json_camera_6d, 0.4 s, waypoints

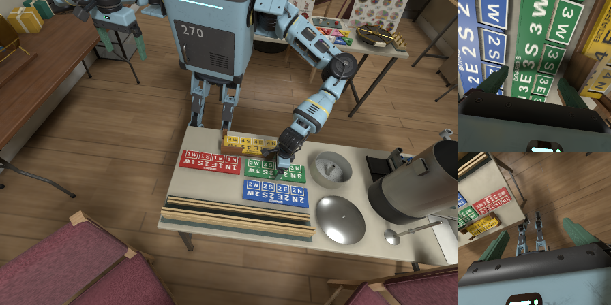R -328 -323 658, -6 56 83, -95 -28 12, 110. L 214 68 935, -7 56 82, 11 -82 57, 102. Base. Camera 833, 6 -56 -83
{"right": {"position": [-0.328, -0.323, 0.658], "rotation": [-0.303, 0.778, -0.551, -0.951, -0.285, 0.121], "gripper": 0.110}, "left": {"position": [0.214, 0.068, 0.935], "rotation": [-0.992, -0.128, 0.006, 0.109, -0.817, 0.566], "gripper": 0.102}, "base": [0.000, 0.000, 0.000]}

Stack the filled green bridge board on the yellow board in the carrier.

{"right": {"position": [-0.328, -0.323, 0.658], "rotation": [-0.303, 0.777, -0.551, -0.951, -0.285, 0.121], "gripper": 0.110}, "left": {"position": [0.212, 0.081, 0.952], "rotation": [-0.992, -0.125, 0.011, 0.109, -0.819, 0.564], "gripper": 0.102}, "base": [0.000, 0.000, 0.000]}
